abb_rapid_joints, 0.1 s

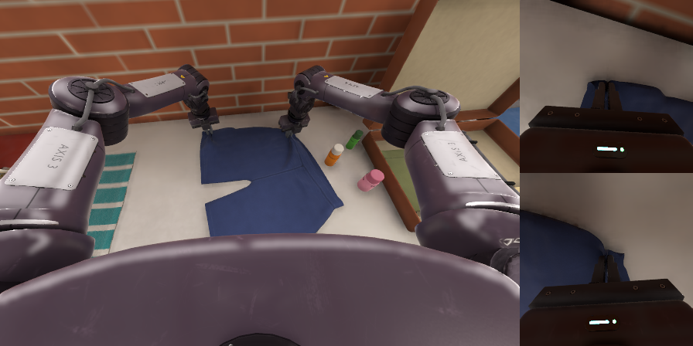R joints 81 20 -100 55 -65 -3 -70, 642 -154 16, 17 4 -98, 25 -97 0, 4. L joints 88 13 -123 43 -57 15 -37, 676 204 16, 17 4 -98, 25 -97 0, 5. Torso joints 698. Base. Camera 120 -2 611, 48 -2 -87, -4 -100 0
T_ROB_R: MoveAbsJ [81.3,20.4,-99.8,54.7,-65.0,-3.1,-69.6], vmax, fine, tool0;
T_ROB_R: g_MoveTo 4.0;
T_ROB_L: MoveAbsJ [88.3,12.8,-123.4,43.2,-57.1,14.6,-37.0], vmax, fine, tool0;
T_ROB_L: g_MoveTo 5.5;
Set_torso [698.1];
Set_base [0.0,0.0,0.0];

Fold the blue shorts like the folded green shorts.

T_ROB_R: MoveAbsJ [81.8,22.0,-99.4,57.3,-65.2,-4.0,-68.8], vmax, fine, tool0;
T_ROB_R: g_MoveTo 0.0;
T_ROB_L: MoveAbsJ [90.0,14.4,-122.5,47.4,-57.9,12.4,-35.6], vmax, fine, tool0;
T_ROB_L: g_MoveTo 7.0;
Set_base [-0.1,-0.1,0.0];
